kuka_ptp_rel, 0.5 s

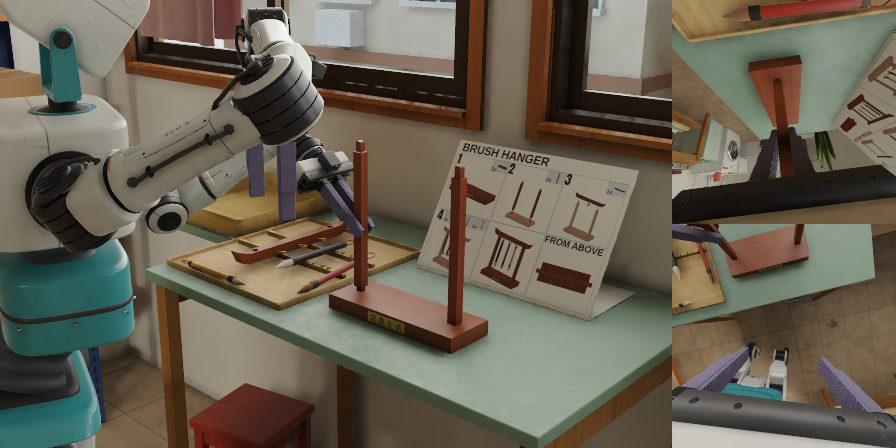R joints 124 37 -91 111 -57 98 -104, 351 -127 306, 0 0 -100, 0 -100 0, 128. L joints 48 19 -17 83 68 -87 -41, 607 88 163, 29 -71 -64, 93 37 0, 19. Torso joints 379. Base. Camera -76 -1360 679, 38 87 -30, 92 -40 -1

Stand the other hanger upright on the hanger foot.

R: PTP_REL {A1 -0.05, A2 -0.04, A3 -0.03, A4 -0.14, A5 -0.03, A6 0.03, A7 -0.10}
L: PTP_REL {A1 -1.30, A2 -0.05, A3 -0.10, A4 -0.46, A5 -0.23, A6 1.19, A7 -1.31}
L: GRIP(0.1)
